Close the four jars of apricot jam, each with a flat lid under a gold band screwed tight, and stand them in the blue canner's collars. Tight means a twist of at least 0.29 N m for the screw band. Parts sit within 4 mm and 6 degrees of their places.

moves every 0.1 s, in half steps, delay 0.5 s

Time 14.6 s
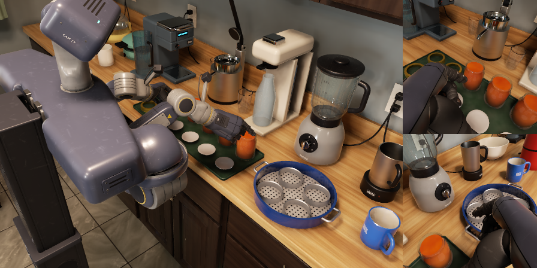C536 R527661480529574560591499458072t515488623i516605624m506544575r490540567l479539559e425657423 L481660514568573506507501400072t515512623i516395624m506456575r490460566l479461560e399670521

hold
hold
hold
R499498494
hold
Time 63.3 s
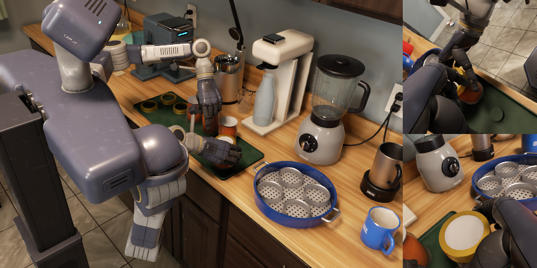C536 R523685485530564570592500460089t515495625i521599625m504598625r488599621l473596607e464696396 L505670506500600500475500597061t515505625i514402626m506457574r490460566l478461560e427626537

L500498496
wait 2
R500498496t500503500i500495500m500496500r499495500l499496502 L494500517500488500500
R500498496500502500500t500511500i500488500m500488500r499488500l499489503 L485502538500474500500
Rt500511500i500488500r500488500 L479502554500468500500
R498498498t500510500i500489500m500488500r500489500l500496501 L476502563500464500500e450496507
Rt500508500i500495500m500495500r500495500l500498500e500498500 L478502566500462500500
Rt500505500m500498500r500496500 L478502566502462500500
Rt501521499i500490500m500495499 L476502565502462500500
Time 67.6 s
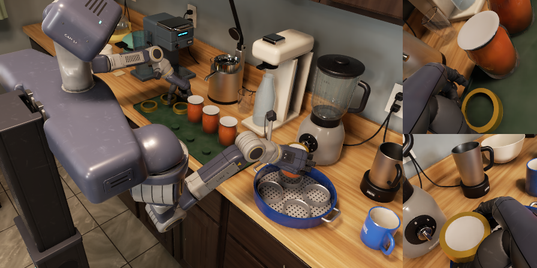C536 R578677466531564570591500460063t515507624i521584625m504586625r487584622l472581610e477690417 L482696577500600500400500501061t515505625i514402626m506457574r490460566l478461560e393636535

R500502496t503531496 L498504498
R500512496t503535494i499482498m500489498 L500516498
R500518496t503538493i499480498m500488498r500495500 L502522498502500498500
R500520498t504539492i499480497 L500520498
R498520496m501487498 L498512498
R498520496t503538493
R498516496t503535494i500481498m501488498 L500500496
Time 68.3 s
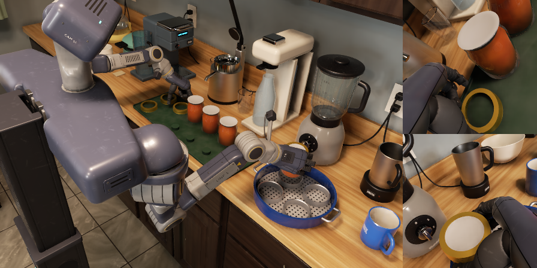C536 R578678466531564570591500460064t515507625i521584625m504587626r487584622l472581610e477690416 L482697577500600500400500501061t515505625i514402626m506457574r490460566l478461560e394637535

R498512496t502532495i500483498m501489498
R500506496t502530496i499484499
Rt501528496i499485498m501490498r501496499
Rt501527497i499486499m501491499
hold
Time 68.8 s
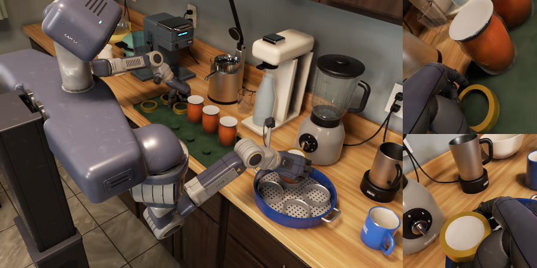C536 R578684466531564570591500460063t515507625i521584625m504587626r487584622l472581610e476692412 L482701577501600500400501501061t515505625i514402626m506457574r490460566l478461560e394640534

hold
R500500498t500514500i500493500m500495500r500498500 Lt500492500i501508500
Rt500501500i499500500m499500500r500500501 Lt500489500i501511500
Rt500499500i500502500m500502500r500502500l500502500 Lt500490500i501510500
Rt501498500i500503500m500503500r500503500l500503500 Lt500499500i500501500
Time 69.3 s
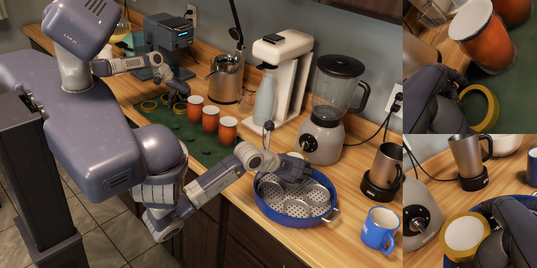C536 R578685466531564570591500460064t515506625i521584625m504586625r487584621l472581610e476692411 L482701577501600500400501501061t515505625i514402626m506457574r490460566l478461560e394640534

Rt501497500i500504500m501504500r500504500l501502500 Lt500493500i500507500m500500498r500500498l501500498
Rt501494500i500509500m500507500r500509500l501507499 Lt500485500i500515500m500500497r500500497
Rt500489500i500511500m500512500r500512500l500513496 Lt501482500i501518500m500500497l501500497
Rt500491500i500510500m500509500r500511500l500512496 Lt501480499i501520499m500500497r500500497l501500497
Rt500496500i500506500l500508497 Lm500500497r500500497
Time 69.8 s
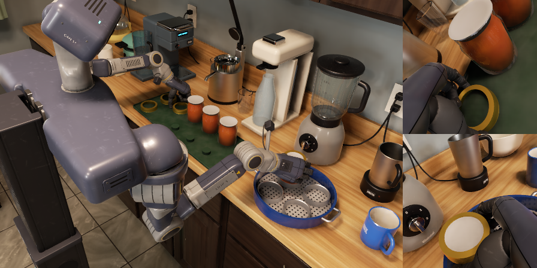C536 R578685466531564570591500460068t515504625i521585625m504588626r487585622l472582610e476692411 L482701577501600500400501501048t515496625i515411626m506457574r490460566l478461560e394640535

Lm500500497l501500498
R497494492500498500500r501501500 Lm500500497r500500497l500500498
R495484484l500501500
R495484484 Lm500500497r500499497l500500498
R497492492l500502499 Le508520497
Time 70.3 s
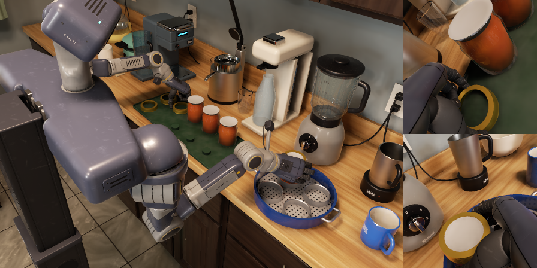C536 R578686466531564570591500460092t515493624i521599625m504600626r487599622l473596606e476692411 L482701577501600500400501501046t515495625i515413626m506457570r490460562l479461556e394640534

Re496496504 Lm500500497l500499498e509536491
Lm500499498r499499498e509538491
R497496494502498500500 L500496496e511536491
R494482478504496498500l499503499 L500486496e512526495
R488466461506494497500 L500472496m500499499r500498499l500499499e504504500
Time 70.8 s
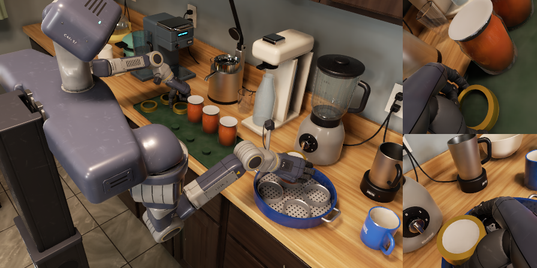C536 R577683464530564570592500460092t515493625i521600626m504600626r488601622l473599605e476692411 L482701577500600501400500501046t515495625i515413626m506456566r491459558l479461553e394642534

R480458458508490497500 L500454496500498500500
R474458460508486497500 L500438498500496502500
R460466476510484497500 L500420498500488500500
R443474493512482497500 L502406496500480500500e487454509
R427482515512478497500 L501400488500472500500e483444510
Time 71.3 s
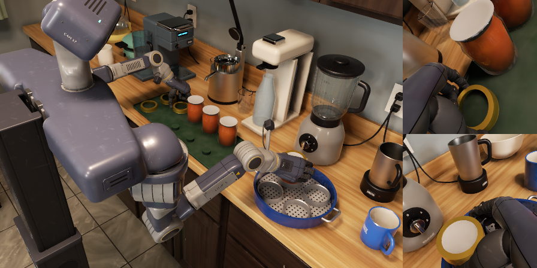C536 R576681462529563572593500462092t515493625i521600626m504600626r488601622l473599605e476693409 L482700577501600500400501501046t515495625i515413626m506456563r490458556l479460552e395649532

R416490530512476497500 L504404476500468500500e483444508
R420502546514474499500 L511434445500464500500e476460500
R429512559514474501500 L520470414500464500500e476474496
R442522570512474501500 L525490399498464500500e488472499
R451528575512474499500 L526496395498462500500
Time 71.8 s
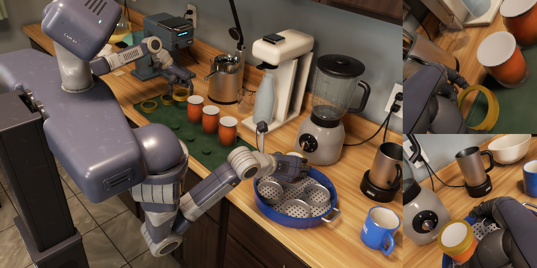C536 R565671456520555581597500476092t515493625i521600626m504600626r488601622l472600605e474696395 L482679577500600500401500489046t515495625i515413626m506455563r490457556l478459551e391638534

R459532580512472501500 L524500395498462500500
R467536581512474501500 L524500395500464500500
R474538583512476501500 L522498397500464500500
R477538580510476501500 L523498401498464500500e572472517
R485532572510478501500 L520498412498466500500t500481499i502519499l500499500
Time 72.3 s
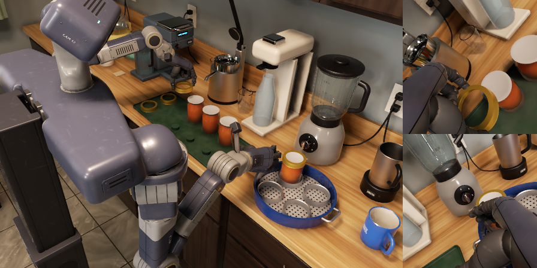C536 R544673473499545589600500500092t515493625i521600626m504600626r488601622l472600605e474698381 L487667557500600500410500457046t515495625i515413626m506455563r490457556l478459551e387628534

R488528561508482501500 L517498426500468500500
R492524547506486501500 L513498445498478500500
R495516535504490502500 L508498461498482500500e550478499
R496508518 L502500478500452500500e570468495
L499500490500414502500e605468486
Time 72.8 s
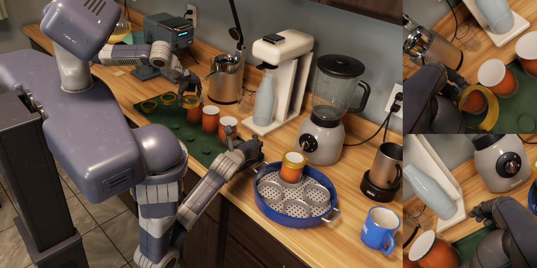C536 R535683496477535591597500525092t515493625i521600626m504600626r488601622l472600605e473697390 L493667530500600500430500429046t515495625i515413626m506455563r490457556l478459551e402622538

L501500494498394502500e612440473
L502500496500390502500e605414458
L500496498502390502500e590414449
L498496498502390500500e574432449
L498496500500390500500e564454452
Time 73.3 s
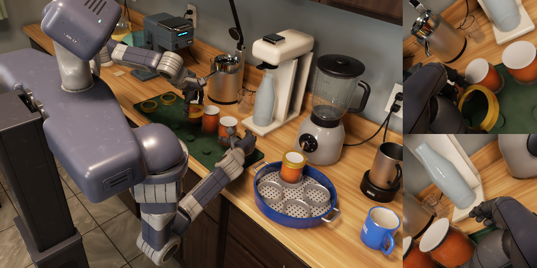C536 R533688507468531589594500534092t515493625i521600626m504600626r488601622l472600605e474696396 L495668519500600500461500408046t514495625i516412626m506455563r490457556l478458551e423616537

L500498500500396500500e550466457
L500498500500434500500e532482473
R500498498 L500498498500476500500
Lt502481499
hold
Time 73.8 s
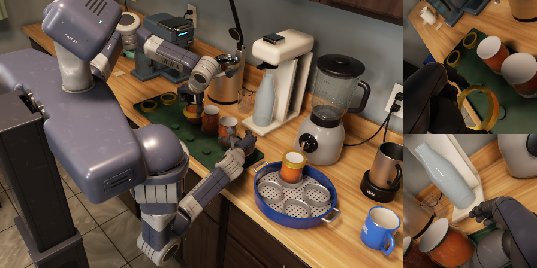C536 R533688506468531589594500534092t515493625i521600626m504600626r488601622l472600605e474697396 L496668519500600500560500420046t514495625i516413626m506455563r490457556l478458551e445597525

hold
hold
hold
R498500500 L498500500
R498500500
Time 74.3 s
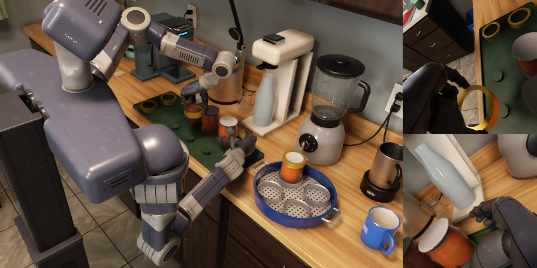C536 R533688506468531589594500534092t515493625i521600626m504600626r488601622l472600605e474697396 L496667519500600500587500450046t515495625i516413626m506455563r490457556l478458551e449594522

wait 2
R495502509
R490506521
R485510534
R484512540502500500500e491492531
R484512540
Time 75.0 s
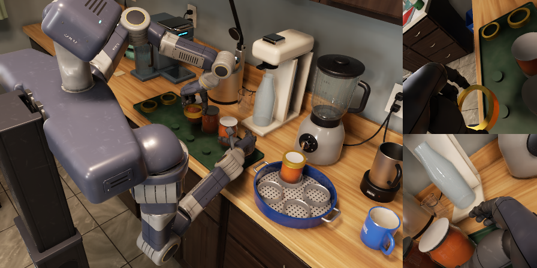C536 R533688507468531589594500534092t515493625i521600626m504600626r488601622l472600605e474696396 L496668519500600500587500450046t515495625i516413626m506455563r490457556l478458551e449594522

R485510536
R490508525
R493506515
R497500506
Lt502480499i500519499
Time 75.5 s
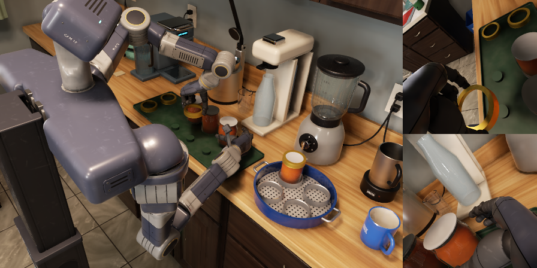C536 R530691515468530590594500534092t515493625i521600626m504600626r488601622l472600605e472695402 L496668519500600500587500450046t515495625i516412626m506455563r490457556l478458551e449594522

hold
hold
hold
Rt500503500i500496500m500497500r500496500l500498501
Rt500511500i500488500m500489500r500488500l500492504
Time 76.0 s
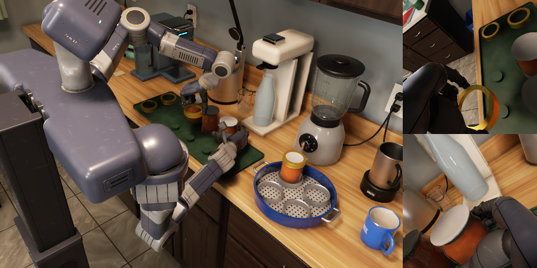C536 R528693520468530590594500534092t515493625i521600626m504600626r488601622l472600605e472694405 L496668519500600500587500450046t515495625i516412626m506455563r490457556l478458551e449594522

Rm500489500
Rt500509500i500490500m500489500r500489500l500492503
Rt499509500i500496500m500490500r500495500l501490502
Rt499508500i500496500m500495500r499500500
Rt500505500m500499499r500499500l500496500
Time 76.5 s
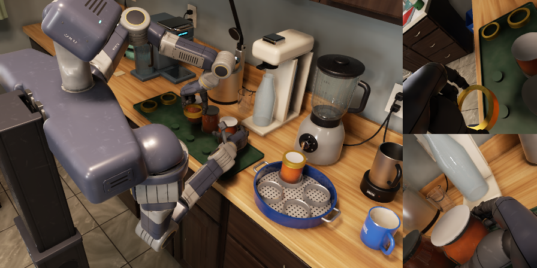C536 R528693520468530590594500534083t515498625i521595626m504597626r488596622l472598606e472694405 L496668519500600500587500450046t516495625i514413626m506455563r490457556l478458551e449594522

Rt501521499i500490500m500495499r500497500
Rt502536494i500482498m500490498r500495500
Rt502539493i499480498m500489499r500494500 Lt500480499i502519499
Rt502540491i499477497m500486498l500499500
Rr500493500l500497500
hold
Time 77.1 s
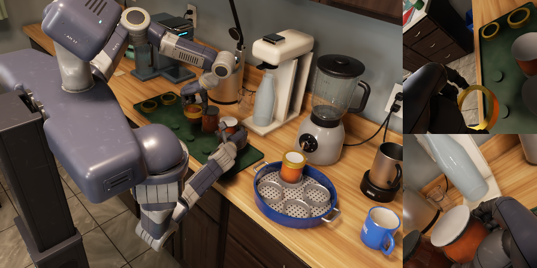C536 R528693520468531590594500534065t515506625i521586626m504587625r488588622l472584609e472694405 L496668519500600500587500450046t516495625i514413626m506455563r490457556l478458551e449594522

Rm501486498
Rt502538492l500497500
R500492498t502536493i500479497r501494500l500498500
R498482496500498500500t501534494i500480498m500488498
R491472493500496500500t501532495i500481498l501500500
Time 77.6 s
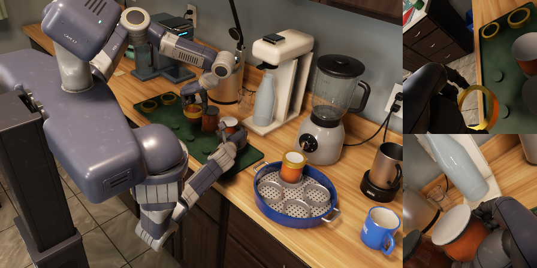C536 R528693520468531590594500534063t516508625i521586625m504587625r487588622l472583609e472694405 L496668519500600500587500450046t515495625i515413626m506455563r490457556l478458551e449594522

R483468486500494500500t501530495i500483498m500489498 L500498496
R469474475500494500500t502529496r501495500 L503498490
R456486464500494500500l500499500 L508498481
R448494459502494500500i500484499 L516498474
R446496457502492500500 L523500468e528504481
R448496459500492500500t502531496i500483499l499500500 L528500459e535492469
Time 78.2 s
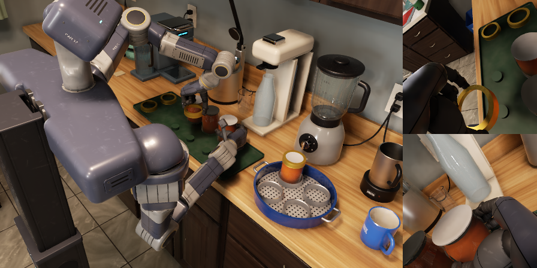C536 R527689519465531588593500537063t515508624i521585625m504587625r487588622l472582609e472694405 L496668520500600500587500450046t515495625i515413626m506455563r490457556l478458551e449594522

R454496464500494500500t502532495 L532498457e539492464
R463500471t503534494i500482498 L530498459e533502471
R474506478500498500500 L525500464500500498500e528508477
R485510487t503535494i500481498m501488498l501500500 L517500472
R491510495 L512498481
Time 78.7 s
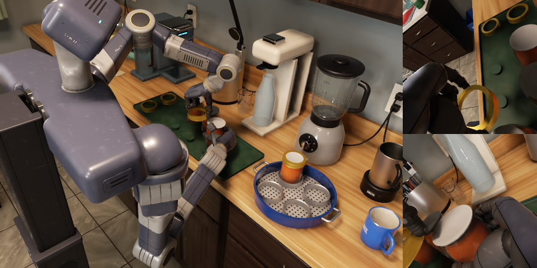C536 R513687509460531586591500542063t515507624i521585625m503586625r488587622l472582609e472697389 L501668512499600500587500450046t515495625i515413626m506455563r490457556l478458551e455594517

R496506498t503534494 L505498489
Rl500499501
hold
hold
Rt502533495i499482498m500489499
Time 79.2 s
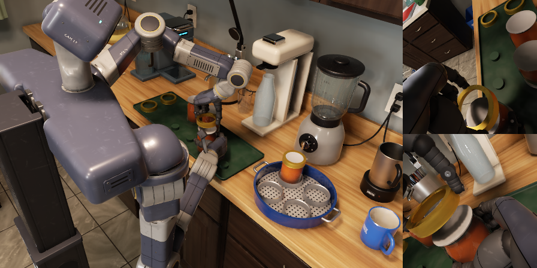C536 R507690504459531586590500543063t515508624i521585625m504586625r488588622l472583609e475698379 L508668504500600500587500450046t515495625i515413626m506455563r490457556l478458551e462595511

L498502498
Rt502532495 L496512496
L493522495
L496526496
L496526498
Rt502531495i499483498 L498522498
L498514498
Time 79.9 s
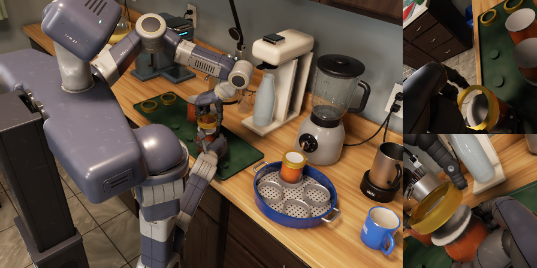C536 R507690504459531586590500544063t516508624i521585625m504586626r488587622l472582610e475698379 L508669503500600500587500450046t515495625i515413626m506455563r490457556l478458551e463596511

hold
L498502498500506500500
L500502498500546500500e496482496
L500502498500588500500
L498502498500606500500e467462511
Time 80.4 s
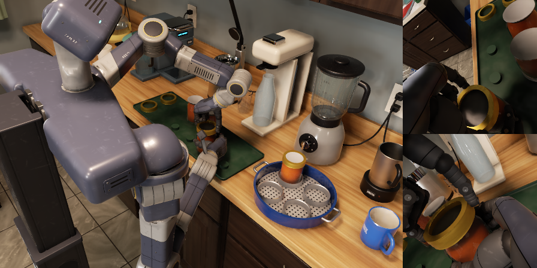C536 R507690504459531586590500544063t516508624i521585625m504586626r488587622l472582610e475698379 L508675503500600500587500450046t515495625i515412626m506455563r490457556l478458551e463600512

L498502498500610500500e453480533
L498504498498612500500e441510556
L498504498498612500500e426528569
L498502498498612500500e412526567
Rt501530496i500483499l501500500 L498502498498610498500e399530562
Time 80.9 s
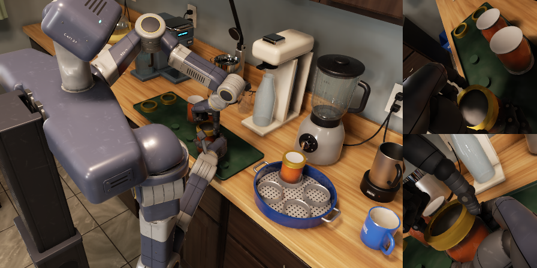C536 R507690504459531586590499544063t516508624i521585625m504587626r488588622l472582610e475698379 L508675503500600501548501412046t515495625i514412626m506455563r490457556l478458551e460593513

L498502496500606498500t499481499
L498502496500602500500e394544546
Rt501531495 L498502496500594500500
Rt501533495i499482498l499500500 L498502498498586498500e416552524
L498502496498582500500
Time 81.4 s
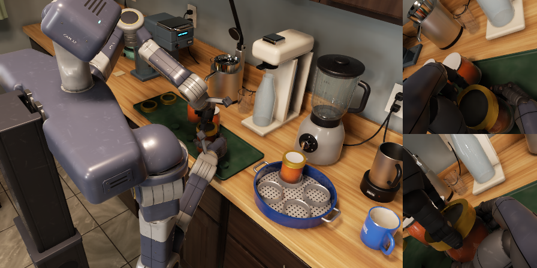C536 R507690504459531586590500543063t516508624i521585625m504586626r488587622l472582610e475698379 L508676503499600500448499414046t515495625i514412626m506455563r490457556l478458551e438598529

L498502498498576500500
L498502498500570500500
L498502498500570500500t502481499
L500502498498572500500e497590508
L500502500498576500500e514604503
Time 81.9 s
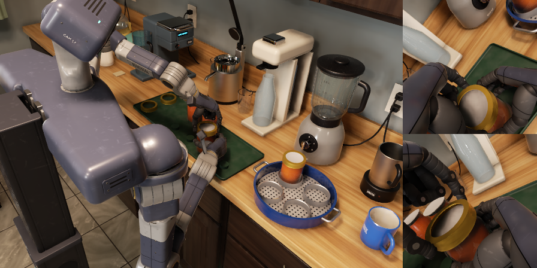C536 R507690504459531586590500543063t516508624i521585625m504586626r488588622l472583609e475698379 L508676503499600501401499484046t514495625i514412626m506455563r490457556l478458551e415609537

L498502498500582500500
L498502498500594502500
L498502496500606502500
L500502496500610502500e599508481
L500502498500604502500
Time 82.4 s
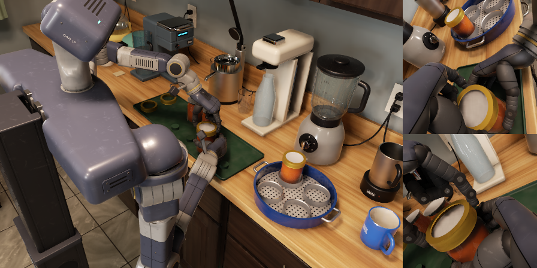C536 R507690504459531586590500543063t516508624i521585625m504586626r488587622l472583609e475698380 L508676503500600500413500549046t515495625i515412626m506455563r490457556l478458551e412626538

L498502498500566500500e565490482
L498500496
L496500498500504502500
hold
hold
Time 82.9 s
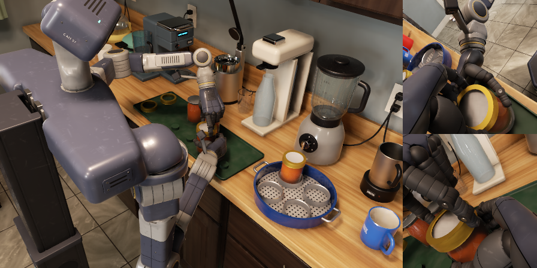C536 R507690504459531586590500543063t516508624i521585625m504586626r488587622l472583609e475698379 L508676503500600500489500599046t515495625i515412626m506455563r490457556l478458551e433632534

Lt500486500i502515500
Lt500495500i501505500
Lt500501500i500499500
Lt500502500i499498500
Lt500503500i499497500
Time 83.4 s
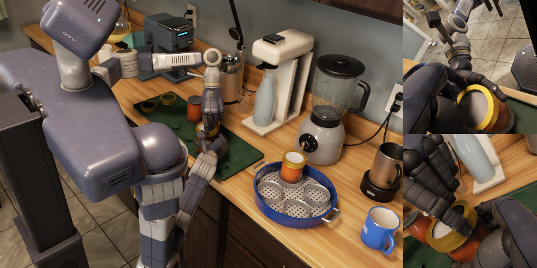C536 R507690504459531586590500543063t516508624i521585625m504586626r488587622l472583609e475697379 L508676503500600500499500600046t515495625i515412626m506455563r490457556l478458551e436631534

Lt500504500i500496500
Lt500505500i500494500m500501505r500502504l501502503
Li501495500m500502507l500501503
Lm500501508r500502507l501502506
Lt500501500m500500506r500500504l500501504
L500498498500498500500m500500505r500500504
L500496498502484500500r500500502l500500502
L500494498502466498500r500500502
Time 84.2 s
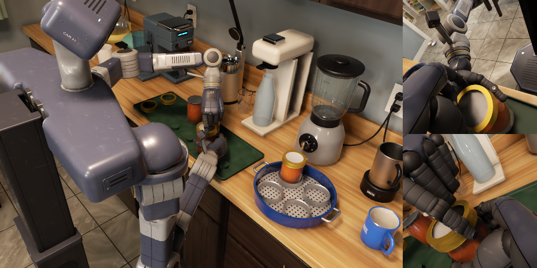C536 R507690504459531586590500544063t516508624i521585625m504586626r488587622l472583609e475697379 L507677503499600500500500600056t515502624i514405626m506456565r490458558l478459552e436631534

L498496498500436498500r500500502l501500502e439502518
L498498498500408500500
L498498498500398500500r500501501e411488516
L498496498500400498500r500501501
L500496498500410498500e442444507
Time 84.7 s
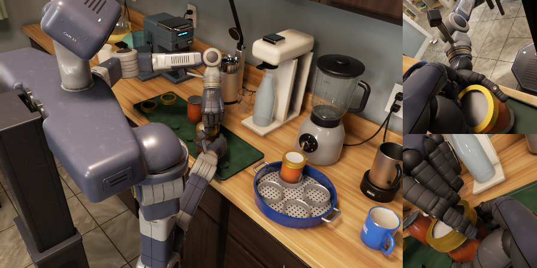C536 R507690504459531586590500544063t516508624i521585625m504586626r488587622l472583609e475697379 L508676503500600501491499600058t515503624i515404626m506457574r490459564l478461558e433632535

L500498496500420498500
L500498496500426498500
L500498496500428498500e498458498
L500500496500430500500e518484498
L500500496500428500500
